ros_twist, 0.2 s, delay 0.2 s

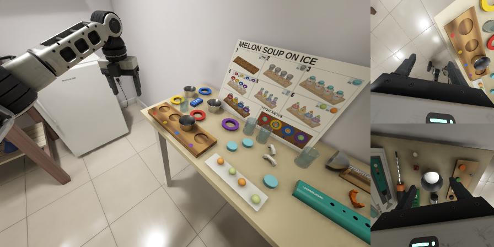R 6 -732 86, 0 0 -100, -94 35 0, 83. L 562 311 163, 0 0 -100, 8 -100 0, 79. Base. Head 10 42. Camera 122 15 441, 73 13 -67, 17 -98 0

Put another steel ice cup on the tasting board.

right_twist: {linear: {x: 0.024, y: 0.029, z: -0.090}, angular: {x: 0.00, y: 0.00, z: 0.00}}
right_gripper: {position: 0.083}
left_twist: {linear: {x: 0.000, y: 0.000, z: 0.000}, angular: {x: 0.00, y: 0.00, z: 0.00}}
left_gripper: {position: 0.079}
cmd_vel: {linear: {x: 0.000, y: 0.000}, angular: {z: 0.00}}
head: {pan: 0.00, tilt: 0.00}
